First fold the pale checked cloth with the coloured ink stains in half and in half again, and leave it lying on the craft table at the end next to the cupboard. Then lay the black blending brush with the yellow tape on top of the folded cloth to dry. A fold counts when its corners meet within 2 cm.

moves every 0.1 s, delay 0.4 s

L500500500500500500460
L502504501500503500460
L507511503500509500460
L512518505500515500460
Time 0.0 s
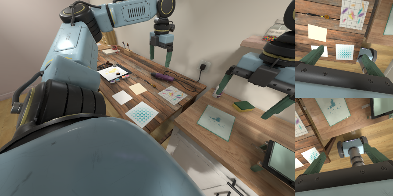C543 R566556299500600500559500419110e590513229 L512554374500600500558500419110e443513350

L515524506500519500462
L517528508500522500500
L518530508500524500500
L519531508500525499500
L520531508500525499500
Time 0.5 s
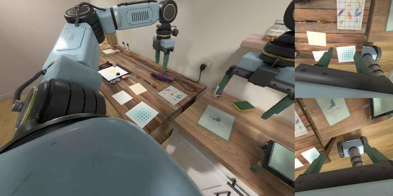C543 R566556299500600500559500419110e590513229 L516560376500600500544500410053e445514351

L519531509500525499500
L519532509500525500500
L519532508501525500500
L519531508501525499500
L519530508500525499500
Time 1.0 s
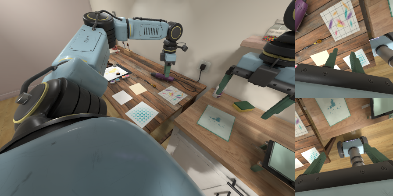C543 R566556299500600500559500419110e590513229 L527579381500600500494500400036e458519354

L519531508500526500500
L519530508500524499500
L517528508500522499500
L514523507501519500500
L511518505501515500500
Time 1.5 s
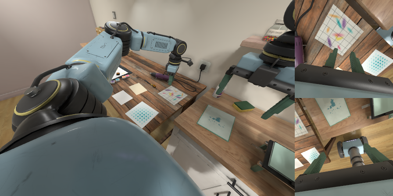C543 R566556299500600500559500419110e590513229 L538596386500600500448500415036e472526355

L507511503500510499500
L503504501
hold
hold
hold
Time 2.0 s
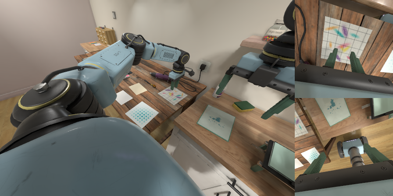C543 R566556299500600500559500419110e590513229 L545608389500600500423500436036e482534353

L499506501
L500514502
L501520502
L501522502
L499521501
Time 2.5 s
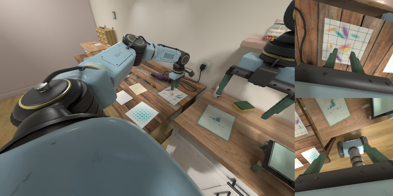C543 R566556299500600500559500419110e590513229 L545609389500600500423500436036e483534353

L500518501
L500512501
L500507500
L500504500
L500504500
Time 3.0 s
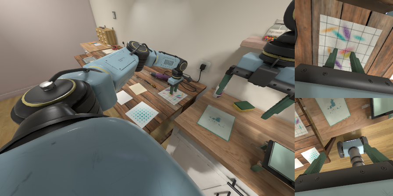C543 R566556299500600500559500419110e590513229 L545619390500600500423500436036e485540352

hold
hold
hold
L500503500
hold
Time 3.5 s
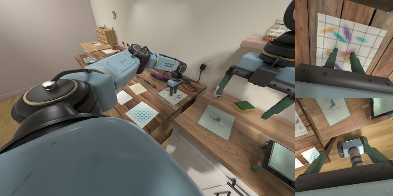C543 R566556299500600500559500419110e590513229 L545622390500600500423500436036e486542352

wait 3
L500503500500500500490
L500503500500500500490
L500504500500500500490
hold
hold
L499503499500500501490
L499503499500500501490
L499504499500500500490
L499504500500500500492
L499504500500500500492
L499503500500500500495
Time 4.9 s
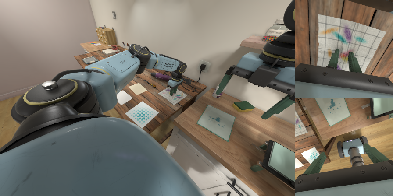C543 R566556299500600500559500419110e590513229 L545622390500600500423500436018e487542352

hold
L499504500
hold
hold
L503491503
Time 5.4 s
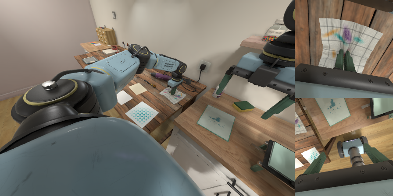C543 R566556299500600500559500419110e590513229 L546622390501600500423501436005e486542352

L507482506
L512477510501500499490
L516476513
L517475514501500499500
L513478510
L499483500502500498500
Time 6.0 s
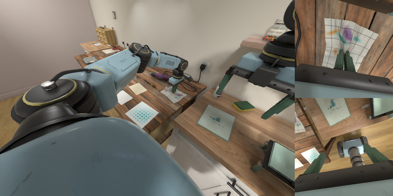C543 R566556299500600500559500419110e590513229 L547617392501600500423501436005e487541352

L486489490503500497500
L478494484503500496500e452482515
L476500480504500495500e448486511
L474505478505500493500e446491508
L474508478506501491500
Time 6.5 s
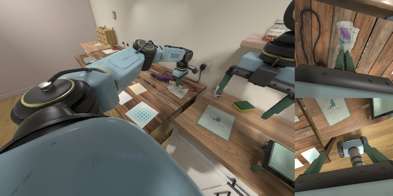C543 R566556299500600500559500419110e590513229 L550605395504600504423506436004e487536352

L475512478507501490500
L477515478508500490500
L477518479508500489500
L479520482508500489500
L482521485508500490500
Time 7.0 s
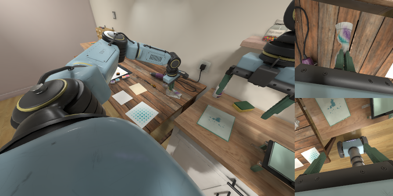C543 R566556299500600500559500419110e590513229 L537608384519597516425525438004e459532356

L488518488507501491500
L492512492504501494500
L496506497
hold
hold
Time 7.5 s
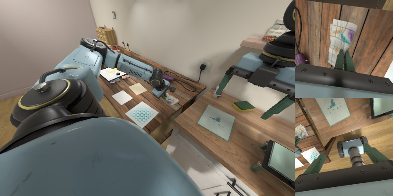C543 R566556299500600500559500419110e590513229 L527619375537588531432548444004e440538352

hold
L500500500501500500516
hold
L500500500
hold
L499495500
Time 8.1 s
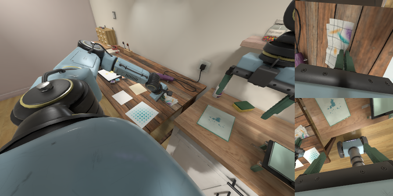C543 R566556299500600500559500419110e590513229 L526620374539587531433550445004e438539352

L498486498
L498481498498496500500
L502483501496489500500
L504488503493482501500
L505492503491478502500
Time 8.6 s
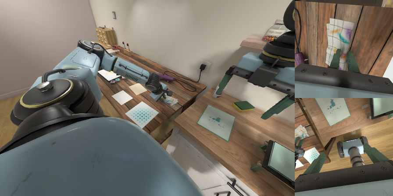C543 R566556299500600500559500419110e590513229 L525620374539586532433550445020e438539352

L505494503491476501500
Re500501500 L505495503491475501500e520493505
L504496503491475502500
L505496504491476502500
L505497504491476501500
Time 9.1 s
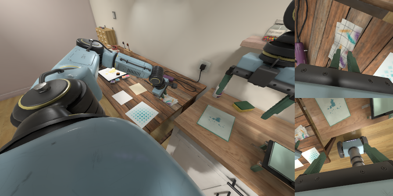C543 R566556299500600500559500419110e590513229 L526611374528591531452542423020e442536353

L505497504491476501500
L505497504491476501500
L505497503491476501500
L505496503491476501500
L505496504491476501500e518496501
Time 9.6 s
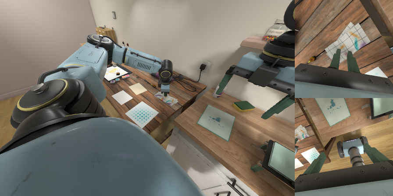C543 R566556299500600500559500419110e590513229 L529609376514596526489528404020e450534355

L505497504491476502500
L505496504491477501500
L504497503492480501500
L503498502495485501500
L502499501497490500500
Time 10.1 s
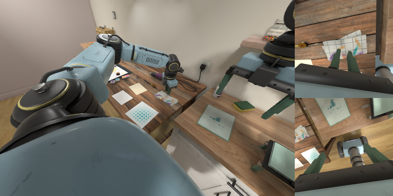C543 R566556299500600500559500419110e590513229 L532607378503599511538509408020e461533356

hold
hold
hold
L498502503500500500516
L495506509
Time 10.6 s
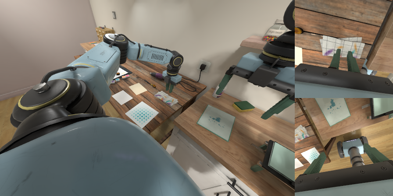C543 R566556299500600500559500419110e590513229 L534606379500600500564500423020e465534356

L492509513
L490511515500501500500
L489512516
L489513517
L490512516
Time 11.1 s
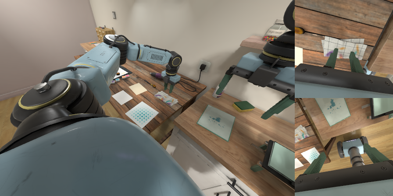C543 R566556299500600500559500419110e590513229 L532608382500600500564500423036e465534356

L491513514
L493515512
L495514509
L497510505
L499504502
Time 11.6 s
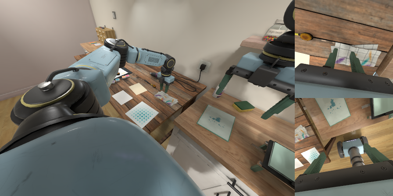C543 R566556299500600500559500419110e590513229 L526614390500600500563500422036e464538356

hold
L500500500
hold
hold
hold
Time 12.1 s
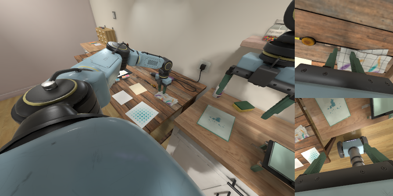C543 R566556299500600500559500419110e590513229 L524619394500600500563500422036e465541356

hold
L500501500
hold
L500502500
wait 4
L500501500
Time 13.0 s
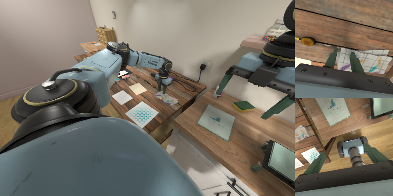C543 R566556299500600500559500419110e590513229 L524620394500600500563500422036e465541356

hold
L500501500
L500501500
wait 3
L500501500
hold
L500501500
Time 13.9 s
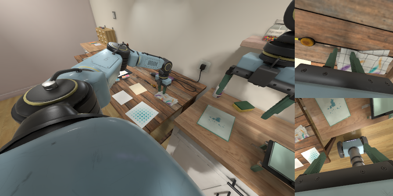C543 R566556299500600500559500419110e590513229 L524621394500600500563500422036e465541356

L500501500
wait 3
L500501500
hold
L500501500
hold
L500501500
hold
hold
L500501500500501500496
hold
L500500500500500500496
